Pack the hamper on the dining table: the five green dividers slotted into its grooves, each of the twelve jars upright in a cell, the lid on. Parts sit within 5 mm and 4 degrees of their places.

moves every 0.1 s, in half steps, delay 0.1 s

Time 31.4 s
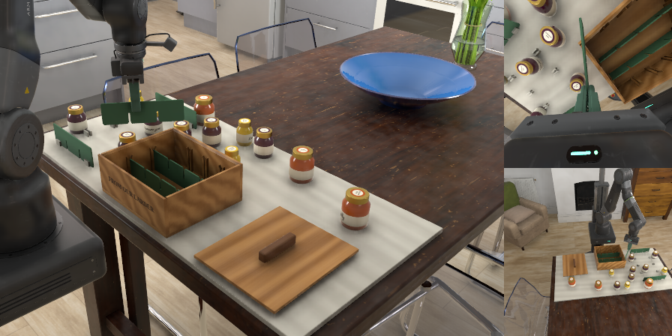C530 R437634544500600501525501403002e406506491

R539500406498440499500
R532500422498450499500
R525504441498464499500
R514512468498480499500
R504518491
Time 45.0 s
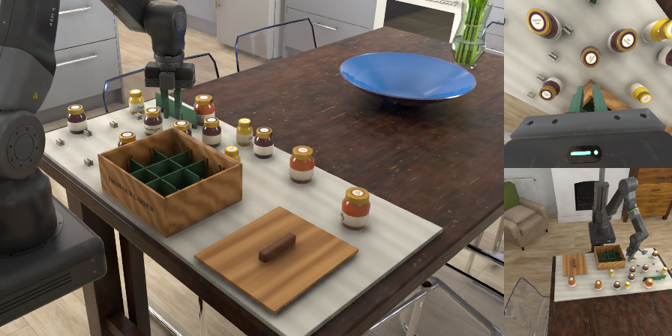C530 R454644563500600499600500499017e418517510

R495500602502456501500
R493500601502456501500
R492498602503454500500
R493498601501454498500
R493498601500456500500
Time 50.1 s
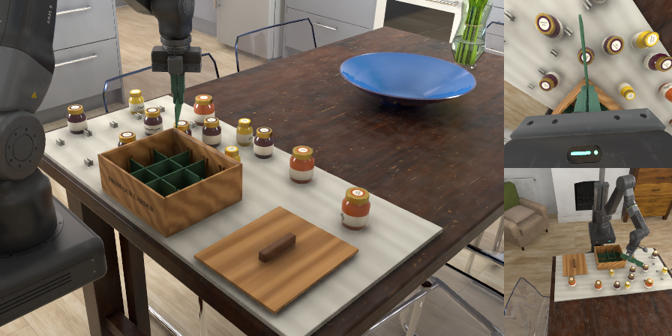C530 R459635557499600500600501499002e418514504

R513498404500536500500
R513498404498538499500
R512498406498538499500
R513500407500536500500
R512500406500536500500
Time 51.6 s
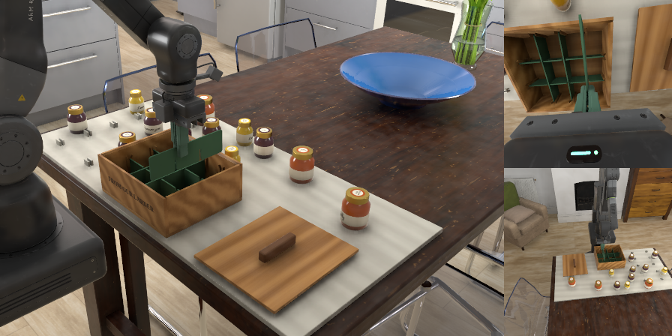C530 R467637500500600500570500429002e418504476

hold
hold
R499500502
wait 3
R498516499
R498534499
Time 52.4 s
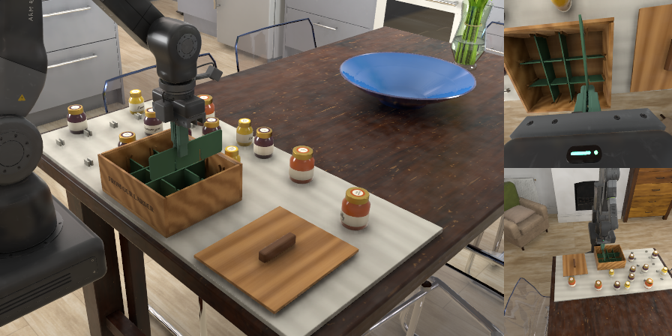C530 R467638501500600500570500429002e419504476

R500544500
R500550500
R498552499
R498552499
R497550500
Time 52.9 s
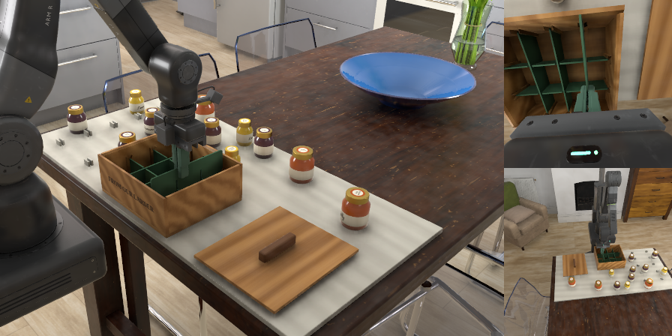C530 R467651501500600500570500429002e428509485

R497546500
R498536499
R498528499501500498515
R498512499
R498502499500500500500
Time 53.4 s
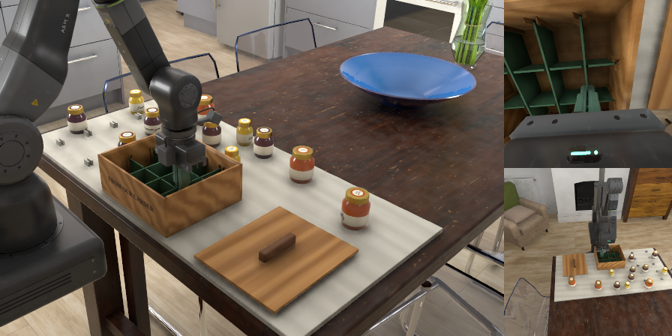C530 R467662501500600500570500429002e437515494

hold
hold
hold
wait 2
R500480503500502500500
R506460509500506500500
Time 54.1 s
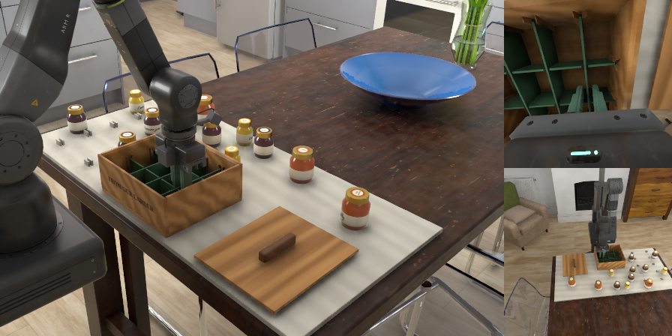C530 R467662501500600500570500429017e437516494

R515444529500516500500
R530438550500528500531
R541448569500538500500
R546466578500544500500
R548480585500546500500
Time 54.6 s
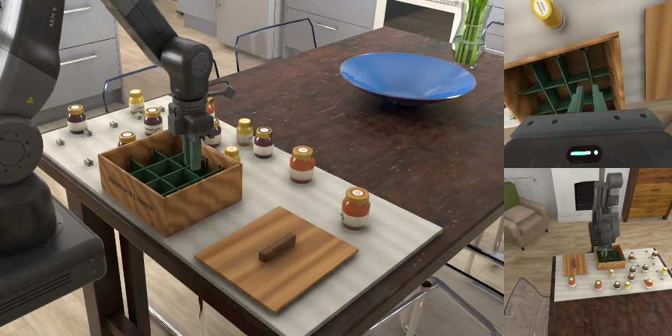C530 R473648511500600500554500416017e430511489

R550488586500546500500
R550494583500546500500
R548498579503546500500
R539502568503538500500
R528504549501528498500
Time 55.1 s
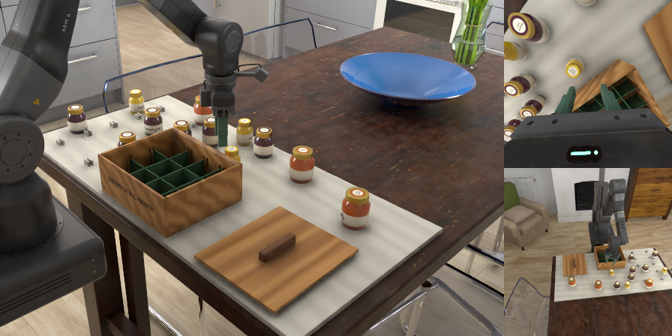C530 R487645535500600500512500401048e436518500

R515510527501514498500
R505516506
R500510500
R497502498500500500500
hold
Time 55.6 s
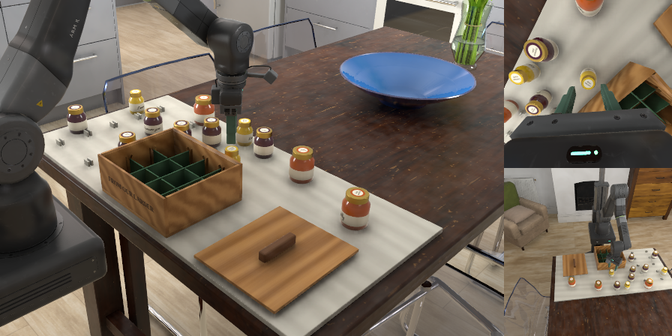C530 R491648542500600500499500400048e439522505

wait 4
R500498497
hold
hold
hold
R500520497
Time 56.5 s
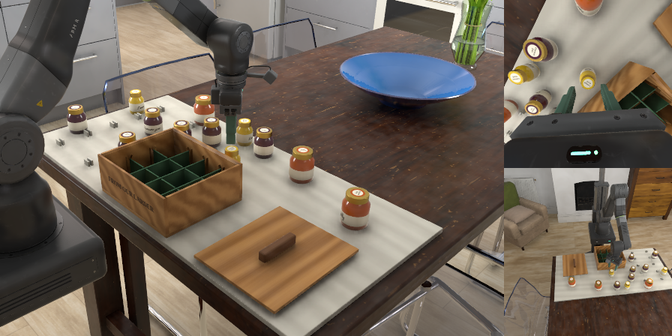C530 R491648541500600500499500400048e439522505

R502540497
R501542498
R498530499500500500460
R498516499500500500460
R498506499500500500460
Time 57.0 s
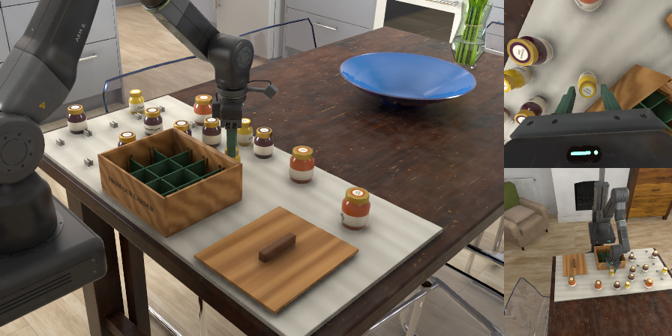C530 R492657541500600500499500400048e443526509

hold
hold
R500498497500500500468
hold
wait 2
R498482499
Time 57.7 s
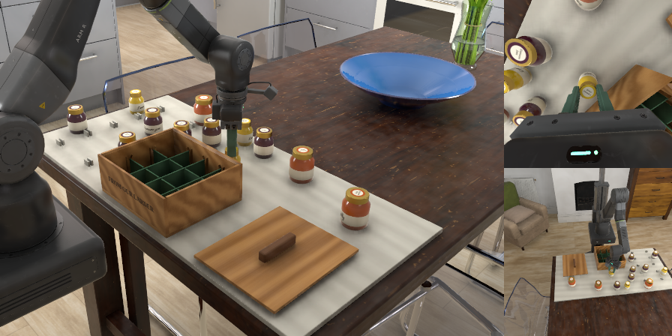C530 R492657541500600500499500400031e443526509

R498462496
R497436490501504498500
R497416485500510500500
R495410474500518500500
R493416460500526500500
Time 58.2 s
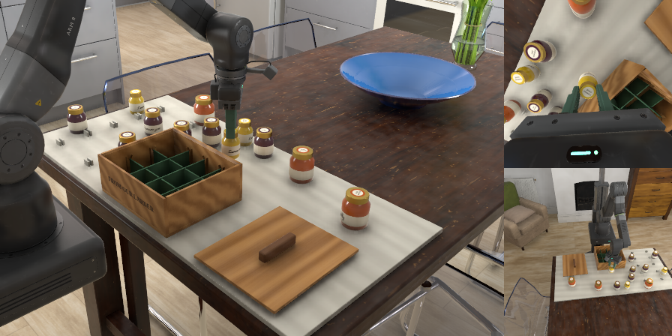C530 R491642539500600500494500400031e438520502

R488432440500538500500
R486450426500548500500
R484472415500554500500
R484488415500556500500
R486498429499546502500
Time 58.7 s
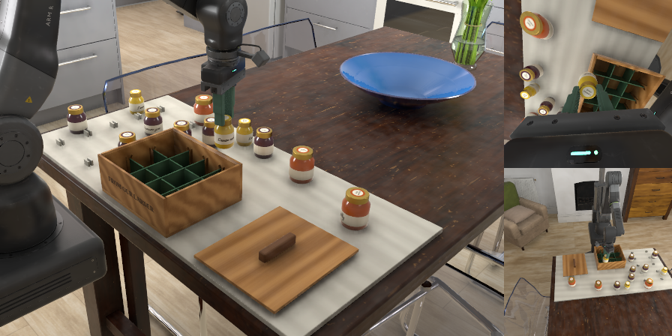C530 R488628520500600500453501412031e428509486

R490504447499534502500
R493510472500518500500
R497516490
R498512499498500499500
hold
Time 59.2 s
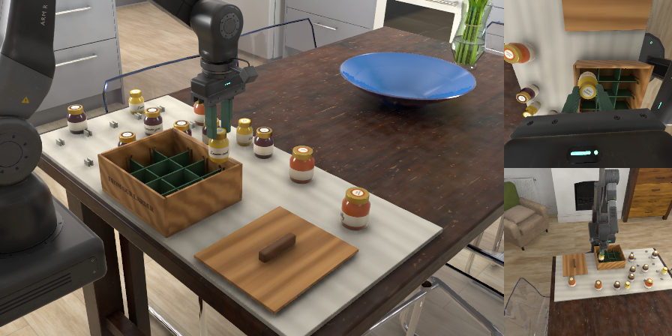C530 R486631511500600500435500424031e427507481

hold
hold
R500514497
R500532497
R498544499
R498550499
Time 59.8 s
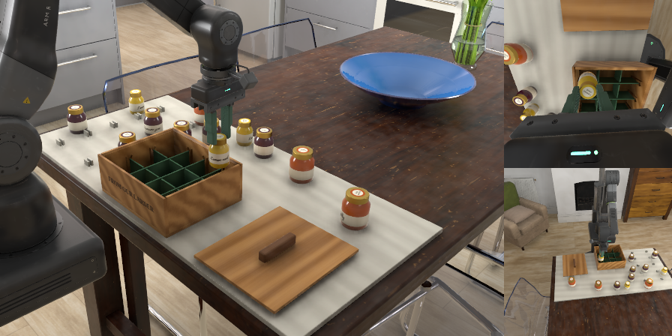C530 R486635510500600500435500424031e429508483

R498552499
R498552499
R498550499
R498544499
R498532499
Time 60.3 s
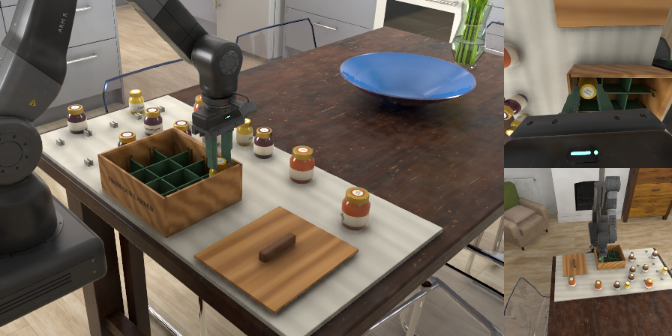C530 R486650510500600500435500424031e438514490

R498522499500500500510
R498510499500500500505
hold
hold
hold
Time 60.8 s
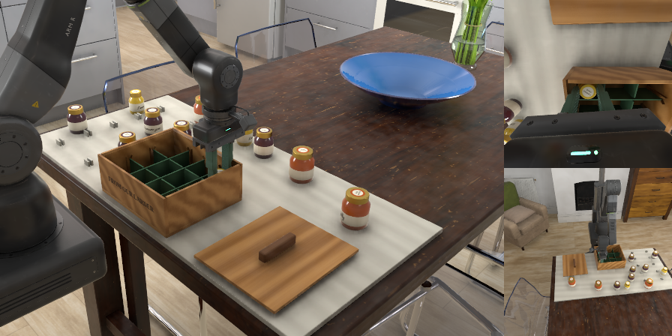C530 R486655510500600499435500424041e441517494

hold
hold
hold
R496476499
R491452506500498500519
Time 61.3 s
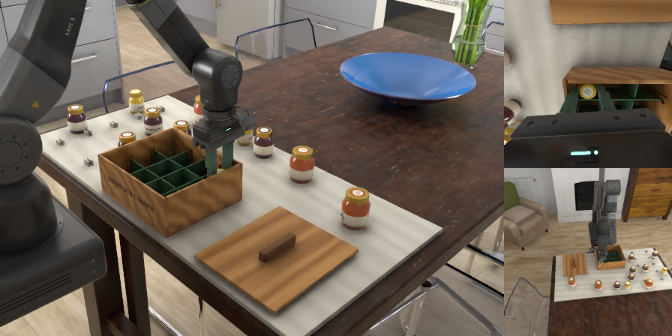C530 R486655510500600499435500424036e441517493

R470440520501494498500
R446442537500490500500
R427462552500488500500
R417486562502486501500
R413498564502484501500
